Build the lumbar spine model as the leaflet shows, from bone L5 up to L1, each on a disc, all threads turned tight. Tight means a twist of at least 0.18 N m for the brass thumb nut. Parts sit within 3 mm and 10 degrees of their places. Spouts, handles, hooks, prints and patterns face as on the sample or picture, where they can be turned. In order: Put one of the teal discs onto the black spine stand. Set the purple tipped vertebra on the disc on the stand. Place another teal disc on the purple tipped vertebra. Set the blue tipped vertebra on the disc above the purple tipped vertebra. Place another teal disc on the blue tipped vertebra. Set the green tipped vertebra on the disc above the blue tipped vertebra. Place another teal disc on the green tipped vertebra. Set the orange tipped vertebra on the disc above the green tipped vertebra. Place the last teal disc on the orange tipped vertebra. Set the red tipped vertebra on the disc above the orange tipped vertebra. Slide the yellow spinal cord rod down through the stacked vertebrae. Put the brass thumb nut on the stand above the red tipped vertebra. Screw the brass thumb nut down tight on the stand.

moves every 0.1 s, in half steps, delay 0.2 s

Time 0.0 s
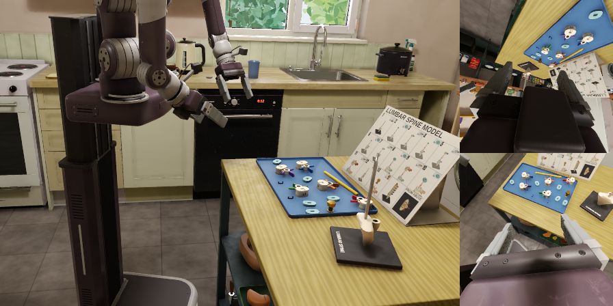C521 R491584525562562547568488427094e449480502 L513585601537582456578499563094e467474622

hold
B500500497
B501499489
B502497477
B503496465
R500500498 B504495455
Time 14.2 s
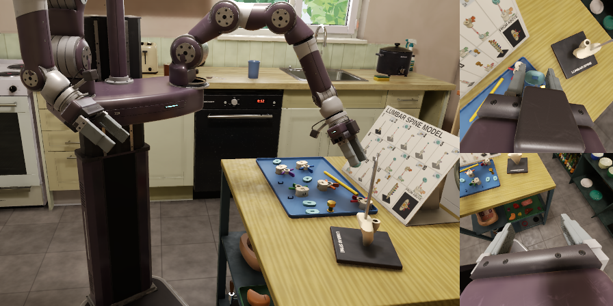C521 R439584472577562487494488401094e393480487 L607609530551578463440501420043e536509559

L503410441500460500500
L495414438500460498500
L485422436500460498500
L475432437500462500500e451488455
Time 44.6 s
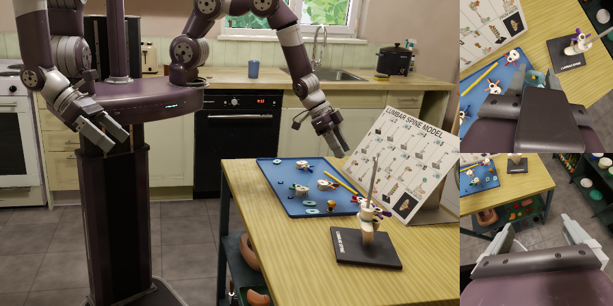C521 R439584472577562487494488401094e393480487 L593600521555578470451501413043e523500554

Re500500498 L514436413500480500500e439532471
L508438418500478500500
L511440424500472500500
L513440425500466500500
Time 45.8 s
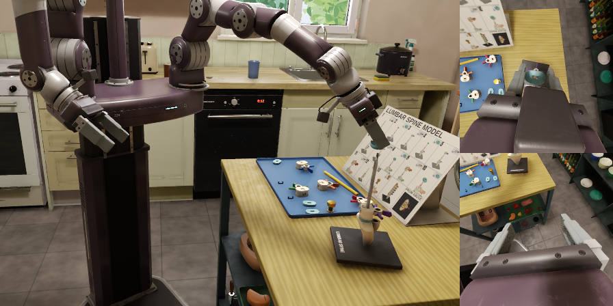C521 R439584472577562487494488401094e393480486 L600580481562578493489500401043e515516530

L498498500500502500500
hold
hold
L498498502
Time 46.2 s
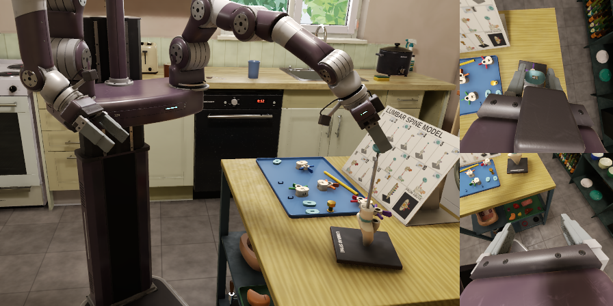C521 R438584472577562487494488401094e393480486 L600581480562578492488500401043e515516529

hold
L498498502
L498502502
L498506500
L500508500
L500510500
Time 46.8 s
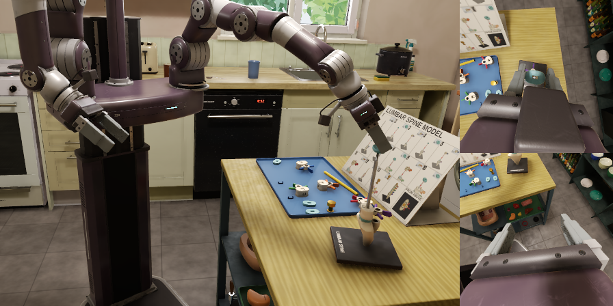C521 R438584472577562487494488401094e393480486 L600582480562578492488500401043e515517529

L498510502
L498510502
L498512502
L500510502
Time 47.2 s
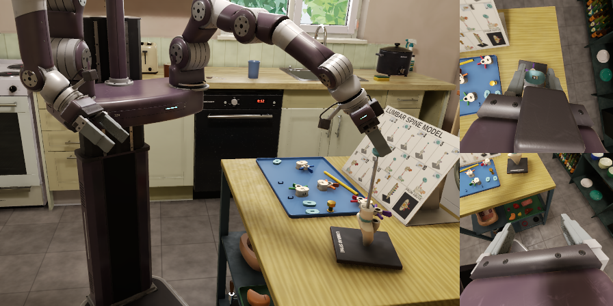C521 R438584472577562487494488401094e393480486 L600584480562578492488500401043e515518529

L498508502
L498510502
L498510502
L498510502
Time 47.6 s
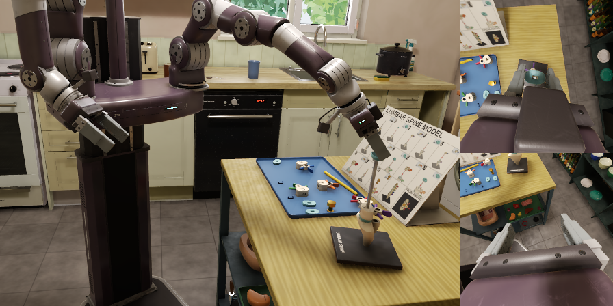C521 R438584472577562487494488401094e393480486 L600587480562578492488500401043e516519529

L498510502
L498510500
L498508500
L498508502
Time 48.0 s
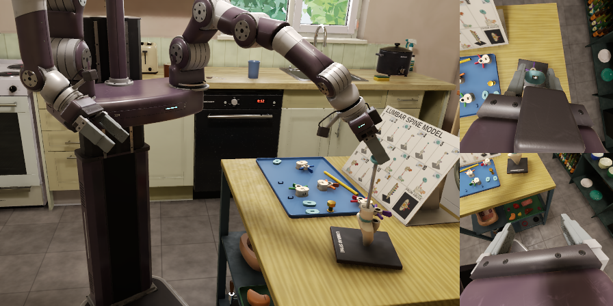C521 R438584472577562487494488401094e393480486 L600589480562578492488500401043e516521529

hold
hold
hold
hold
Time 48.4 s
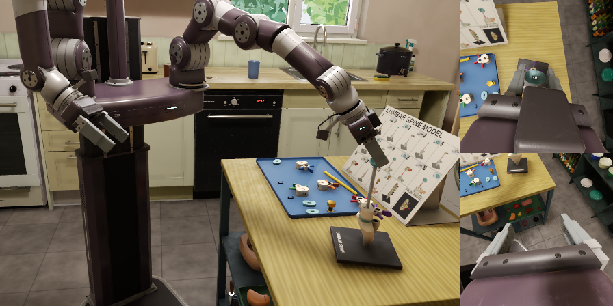C521 R438584472577562487494488401094e393480486 L600590480562578492488500401043e516521529

hold
hold
L498498502
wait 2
L498508502
L498524502
L498546502
L498562502
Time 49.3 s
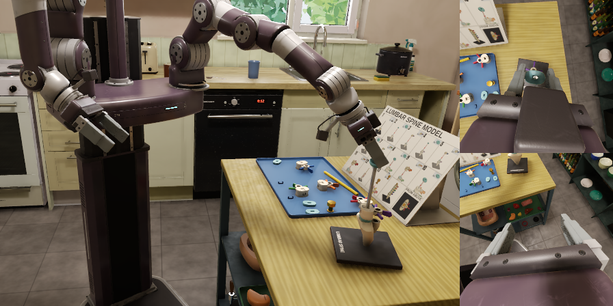C521 R438584472577562487494488401094e393480486 L600592480562578492488500401043e516523528

L500568502
L500570502
L498570502
L498568502
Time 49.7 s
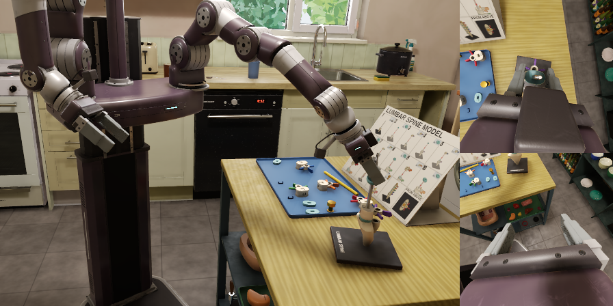C521 R438584472577562487494488401094e393480486 L600608480562578493488500401043e518532527

L498556502
L498544502
L498528502
L498516502500500500516
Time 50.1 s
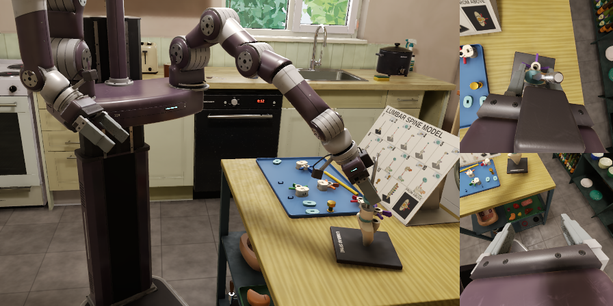C521 R438584472577562487494488401094e393480486 L600619480562578492488500401043e519541526

L498506502
hold
hold
hold
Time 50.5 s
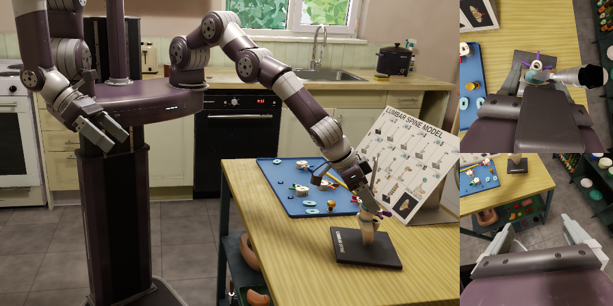C521 R438584472577562487494488401094e393480486 L600621480562578492488500401059e519543526

hold
L488492502
L474484504
L455474509
L442466515
L444462532500506500500
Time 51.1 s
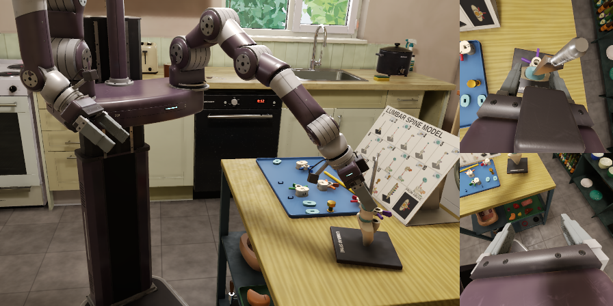C521 R439584472577562487494488401094e393480486 L595619480562578492488500401059e516539527

L455460553500512500500
L473466581500520502500
L488472599500524502500
Re500500502 L496478608500526502500e494438572
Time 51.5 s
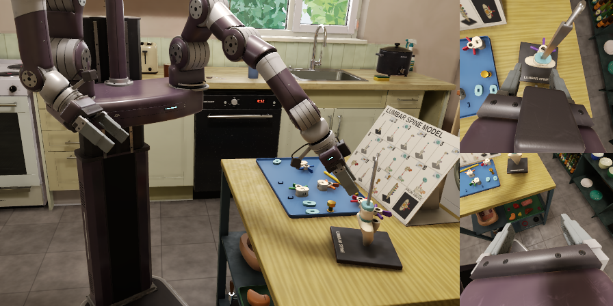C521 R438584472577562488494488401094e393480486 L586611490561578487479500402059e508527537

Re501500504 L496482610500524500500e498442567
L494486610502524500500
L494492610502524502500
L494494612502522502500
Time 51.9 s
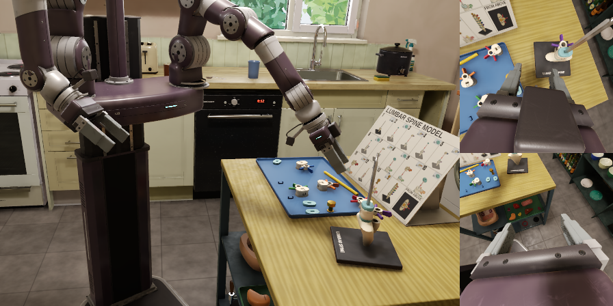C521 R439584472578562487494488401094e393480487 L585607515558578475460500408059e507516551

L496498612500522500505
L494506610500520500500
L496510610500520500500
L496514610502518500500
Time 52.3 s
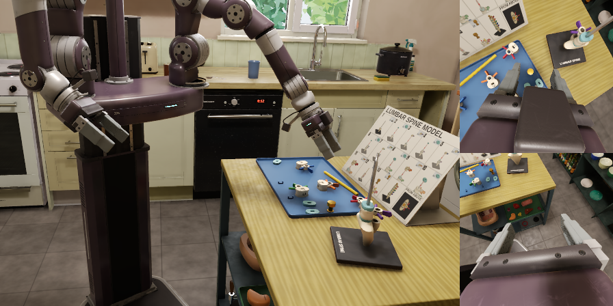C521 R438584472577562487494488401094e393480487 L584607535554578467447501415064e508511564

L496518608502518500500
L495524606500516502500
L495526606500516500500
L495530606502516500500
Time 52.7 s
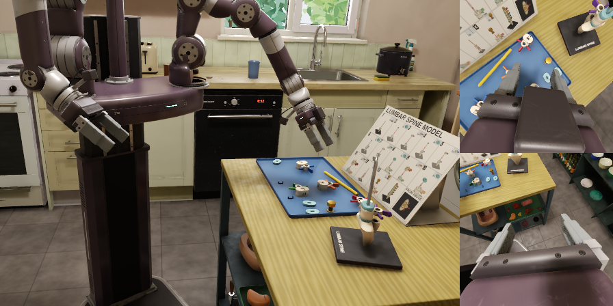C521 R438584472578562487494488401094e393480487 L584612560548578460435501424064e513511577

L495534604502516500500
L495538602502514500500
L496542600500514500500
L496546598500516500500
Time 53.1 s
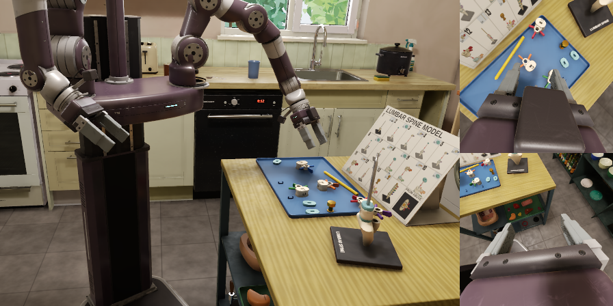C521 R438584472577562487494488401094e393480487 L582619582543578455427501432064e519518591

Re500500502 L496548596502516500500e529548577
L496550596502516500500
L495554592502514500500
L496554581502512500500
